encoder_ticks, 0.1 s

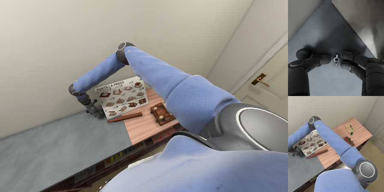R joints 87 3 -119 80 -61 2 -51, 754 122 882, -1 -1 -100, -77 -64 1, 25, tips 0 -25 158, 15 23 160, -15 23 160. Torso joints 891. Base. Head -30 49. Camera 127 -41 1704, 57 -33 -76, -50 -87 0
3041,2078,690,2962,1354,2071,1470,25,0,-25,158,15,23,160,-15,23,160,891,0,0,2048,1709,2602

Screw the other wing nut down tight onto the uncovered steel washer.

3041,2078,690,2962,1355,2070,1470,23,0,-22,158,15,21,160,-15,21,160,891,0,0,2048,1709,2602
